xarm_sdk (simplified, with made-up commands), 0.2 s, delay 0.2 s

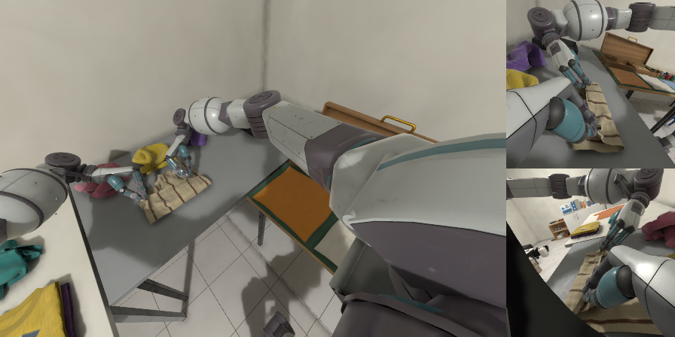R 718 -191 853, -76 6 -64, 7 100 0, 0, tips 22 54 153, 31 65 155, 4 61 155. L 734 -5 859, -75 -7 -66, -9 100 -1, 0, tips 21 -50 154, 30 -62 155, 8 -55 151. Base. Head -45 48. Camera 186 -56 1408, 47 -47 -74, -71 -71 0
right.set_servo_cartesian([718.1, -191.2, 852.8, 179.7, -50.0, 176.2])
right.set_gripper_position(0)
right.move_thumb(21.7, 53.9, 153.2)
right.move_index(31.2, 64.8, 154.9)
right.move_middle(4.3, 61.2, 155.3)
left.set_servo_cartesian([734.3, -4.6, 858.7, -179.4, -48.7, -175.3])
left.set_gripper_position(0)
left.move_thumb(20.5, -49.6, 153.5)
left.move_index(29.6, -62.3, 154.8)
left.move_middle(7.5, -54.8, 151.4)
base.move(0.0, 0.0, 0.0)
head.move(-44.9, 48.1)

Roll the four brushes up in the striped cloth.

right.set_servo_cartesian([720.2, -191.3, 849.3, 179.8, -49.9, 176.3])
right.set_gripper_position(4)
right.move_thumb(23.7, 77.2, 143.7)
right.move_index(28.5, 48.9, 147.8)
right.move_middle(6.2, 52.8, 150.5)
left.set_servo_cartesian([739.8, -4.1, 848.5, -180.1, -49.4, -175.1])
left.set_gripper_position(3)
left.move_thumb(25.6, -85.5, 137.1)
left.move_index(28.4, -37.4, 143.2)
left.move_middle(6.6, -48.6, 148.4)
base.move(-0.1, 0.0, 0.0)
